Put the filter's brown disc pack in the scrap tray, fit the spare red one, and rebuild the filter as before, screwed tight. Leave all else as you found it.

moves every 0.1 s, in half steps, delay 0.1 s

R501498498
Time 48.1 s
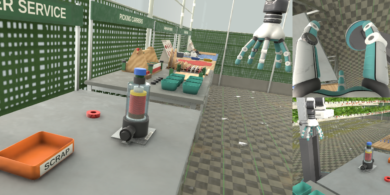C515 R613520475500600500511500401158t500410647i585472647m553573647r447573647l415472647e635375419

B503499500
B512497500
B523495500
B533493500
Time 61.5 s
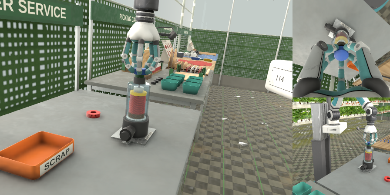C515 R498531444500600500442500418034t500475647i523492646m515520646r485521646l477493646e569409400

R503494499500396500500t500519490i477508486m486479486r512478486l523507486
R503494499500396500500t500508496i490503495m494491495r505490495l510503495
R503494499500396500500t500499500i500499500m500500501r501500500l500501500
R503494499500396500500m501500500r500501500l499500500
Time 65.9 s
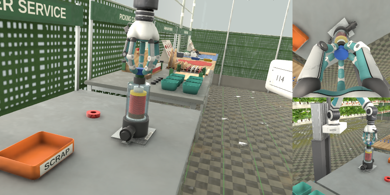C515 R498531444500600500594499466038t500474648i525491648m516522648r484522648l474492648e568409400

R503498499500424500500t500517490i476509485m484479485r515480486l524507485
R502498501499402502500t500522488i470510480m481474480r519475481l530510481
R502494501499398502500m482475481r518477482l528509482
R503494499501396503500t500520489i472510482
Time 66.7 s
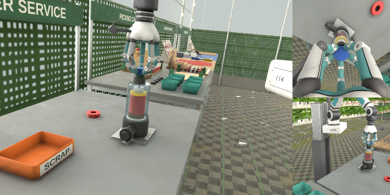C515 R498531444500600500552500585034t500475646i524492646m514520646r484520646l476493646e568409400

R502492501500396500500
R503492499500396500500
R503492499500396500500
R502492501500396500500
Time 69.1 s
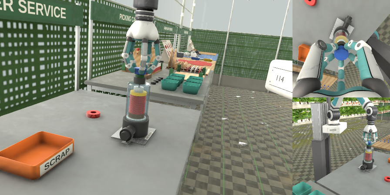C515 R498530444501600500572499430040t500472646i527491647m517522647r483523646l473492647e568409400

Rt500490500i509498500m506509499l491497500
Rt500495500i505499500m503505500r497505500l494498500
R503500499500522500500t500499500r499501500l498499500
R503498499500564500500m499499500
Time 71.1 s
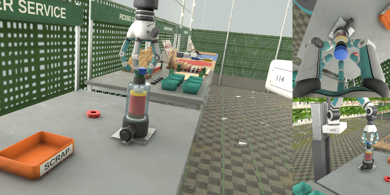C515 R498530444500600500417500556056t500464646i534488646m521529646r479529646l466489646e569408400

R503498499500602500500
R503498499499602502500
R504498501499602502500
R504498501500602500500
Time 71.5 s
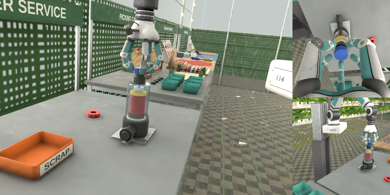C515 R498530444500600500491500600056t500464646i534488646m521529646r479529646l466489646e569408400

R503498499500602500500
R501498498500602500500
R503496499500602500500
R502498501500600500500
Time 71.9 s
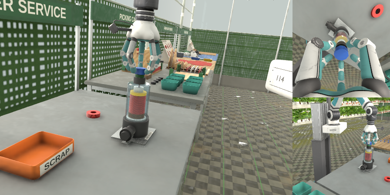C515 R498530444500600500564500577056t500464646i534488646m521529646r479529646l466489646e569408400

R502498501500600500500t500502500i498501500m498498500r501498500l503500500
R503498499500602500500t500506500i495502500m496495500r503496500l506502500
R503498499500602500500t500509500i491503500m494493500r505493500l509503500
R503498499500602500500t500511500i490504500m494491500r506492500l510503500
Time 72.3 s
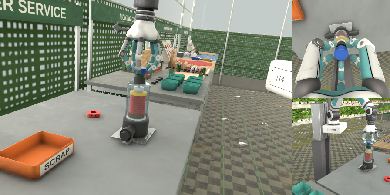C515 R498530444500600499600500510049t500468646i532489646m519526646r480527646l469490646e569408400

R502498501500578500500t500510500i490504500m494492500r507491500l509503500
R502498501502534501500t500503499i495502498m497495498r503496498l505502498
R503498499502482501500t500510494i485505492m489487491r509488492l516504491
R503500499500434500500t500517489i476508484m483478483r515479484l526507483
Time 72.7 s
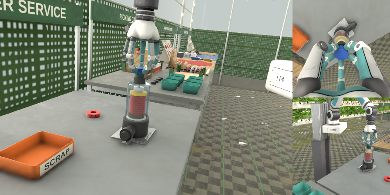C515 R498530444500600500595500468038t500474647i526492647m516522647r484522647l475492647e569408400

R502498501500406500500t500519489i474508483m483477482r516479484l527508483
R502494501500396500500m484478484r515481486l526508484
R503492499500396500500i476506486r516481486
R503492499500396500500
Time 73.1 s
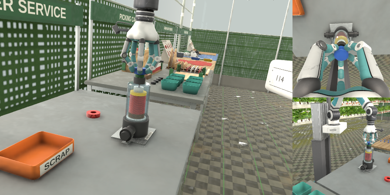C515 R498531444500600500593500537034t500475645i524493645m514521645r484520645l476493645e569409400

R502492501500396500500
R502492501500396500500
R502492501502396501500
R502492501501396503500i475505485m485478484
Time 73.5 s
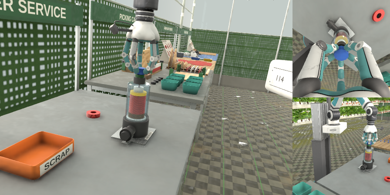C515 R498531444501600500538500592034t500475645i524493645m514521645r484520645l476493645e569409400

R502492501499396502500
R502492501500396500500
R500492500500396500500
R501492498500396500500
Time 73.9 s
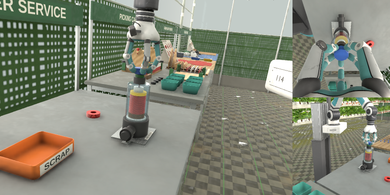C515 R498531444500600500460500592034t500475645i524492645m515520645r485520645l476493645e569408400

R503492499500396500500
R503492499499396502500
R503492499499396502500r516482486l526506484
R503492499502396501500
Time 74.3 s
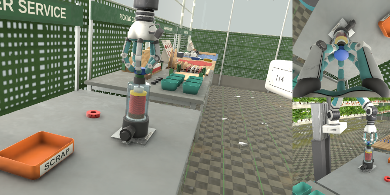C515 R498531444500600499407500536034t500475645i524492645m515520645r485520645l476493645e569409400

R503492499500396500500
R503492499500396500500
R503492499500396500500
R503492499500396500500
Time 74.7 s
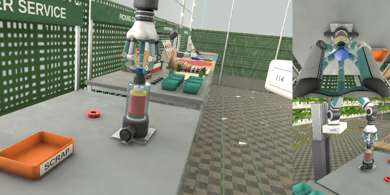C515 R498531444500600500409500458034t500475645i524492645m515520645r485520645l476493645e569408400

R503492499499398502500
R503492499499398502500m484479484l526505485
R503492499500396500500
R503492499500396500500t500511495i484503492m490487492r510488493l516503492
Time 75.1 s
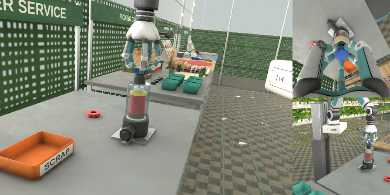C515 R498531444500600500466500406034t500475645i524492645m515520645r485520645l476493645e569408400

R503492499500396500500t500502499i497501499m498497499r502498499l503501499
R503492499500396500500t500499500i501500500m501500500r500501500l499500500
R503494499500396500500
R503496499500406500500t500500499m500500499r500500499
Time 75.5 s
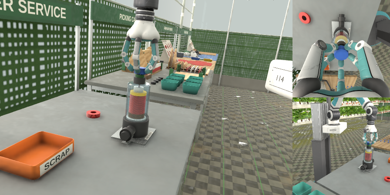C515 R498530444500600500544500410039t500473646i527492646m516522646r484522646l474492646e569408400

R503496499500444500500t500500499i500500499m500500499r500500499l500500499
Rt500497499i503499499m502502499r498503499l497499499
Rt500493500i507497500m505506500r496507500l493498500
R502498501500500500500t500492501i508497501m505507500r496507501l492497501
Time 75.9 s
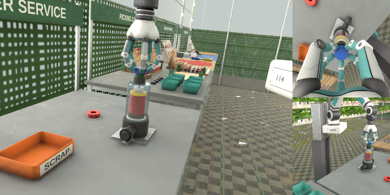C515 R498530444500600500572500430042t500471645i528491645m517523646r483523645l472491645e569408400

Rt500495501i505498501m503505501r497504501l494498501
R503500499500510500500i502499501r499502501
R503498499500548500500
R503498499500586500500
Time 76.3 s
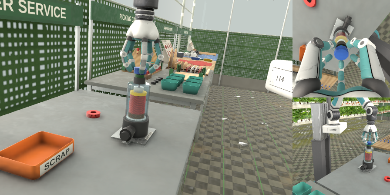C515 R498530444500600500566500425055t500464646i534489646m521529646r479529646l466489646e569408400

R503498499500602500500
R503498499500604500500
R502498501500602500500
R502498501500602500500
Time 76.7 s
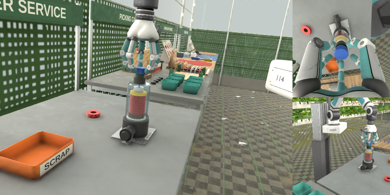C515 R498530444500600500495500400056t500464646i534489646m521529647r479529646l466489646e569408400

R503498499500604500500
R503498499500604500500
R503498499500604500500
R502498501500604500500
